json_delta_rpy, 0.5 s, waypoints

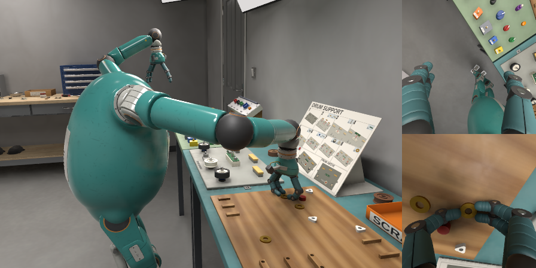R 463 -357 -1, 0 3 -100, -22 98 2, 21, tips 0 -22 128, 12 17 130, -12 17 130. L 248 542 348, 5 2 -100, 65 -76 2, 126, tips 0 75 145, 12 -74 147, -12 -74 147. Base. Camera -123 -1192 469, 32 92 -24, 94 -34 -2

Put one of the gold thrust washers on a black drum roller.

{"right": {"position": {"x": -0.7, "y": 1.7, "z": 44.4}, "rotation": {"roll": 0.1, "pitch": 0.2, "yaw": 0.0}, "grip": 0.05, "thumb": {"thumb_x": 0.0, "thumb_y": 7.6, "thumb_z": -2.3}, "index": {"index_x": 0.0, "index_y": -5.3, "index_z": -2.8}, "middle": {"middle_x": 0.0, "middle_y": -6.2, "middle_z": -2.3}}, "left": {"position": {"x": 0.5, "y": -0.2, "z": 0.0}}, "base": {"forward": -0.1, "left": 0.0, "turn_left": 0.0}}
